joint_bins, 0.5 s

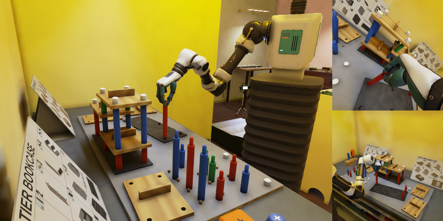R joints 16 26 108 7 -86 30, 504 -398 195, 8 -3 -100, 89 -44 8, 0, tips 15 39 124, 24 57 126, 6 50 124, -10 43 56, -22 41 51. Torso joints 447. Base. Camera 1281 143 450, -79 -54 -30, -57 82 1

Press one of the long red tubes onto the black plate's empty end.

130 129 130 129 124 128 0 128 124 129 129 129 129 128 130 129 128 128 128 128 128 128 128 128 128 128
